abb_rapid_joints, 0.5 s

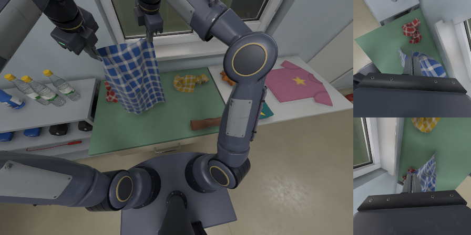R joints -25 38 27 46 -40 88 -72, 563 4 1179, 39 14 -91, -85 -31 -42, 2. L joints -6 12 25 73 -41 88 -98, 490 208 1180, 39 14 -91, 80 -55 26, 2. Torso joints 435. Base. Head -10 60. Camera 38 -11 1432, 49 -9 -87, -18 -98 0
T_ROB_R: MoveAbsJ [-24.6,38.0,26.5,46.0,-39.8,88.4,-71.9], vmax, fine, tool0;
T_ROB_R: g_MoveTo 2.5;
T_ROB_L: MoveAbsJ [-5.6,11.9,25.0,72.9,-40.6,87.8,-97.8], vmax, fine, tool0;
T_ROB_L: g_MoveTo 2.4;
Set_torso [434.9];
Set_base [0.0,0.0,0.0];
Set_head [-10.2,60.2];

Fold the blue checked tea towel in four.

T_ROB_R: MoveAbsJ [-24.7,38.0,26.5,45.7,-39.8,88.6,-72.0], vmax, fine, tool0;
T_ROB_R: g_MoveTo 1.7;
T_ROB_L: MoveAbsJ [-5.7,11.9,25.1,72.9,-40.9,87.9,-98.3], vmax, fine, tool0;
T_ROB_L: g_MoveTo 0.0;
Set_base [0.0,-0.1,0.0];
